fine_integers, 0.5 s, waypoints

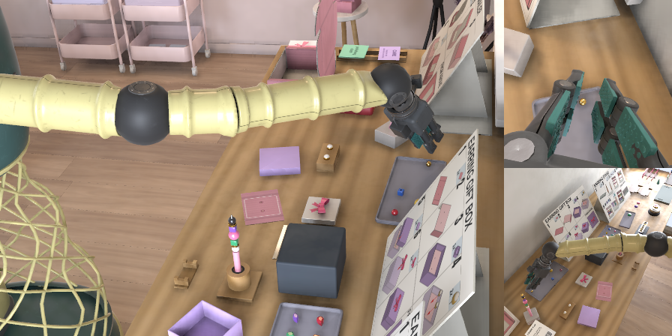R 1100 103 81, 35 49 -80, 81 -59 0, 23. Camera 1055 -1343 945, -20 82 -54, 98 19 -8
109967,10279,8112,-24377,-12402,-8102,2257

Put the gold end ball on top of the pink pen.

111134,11732,6205,-24098,-12781,-8077,2258
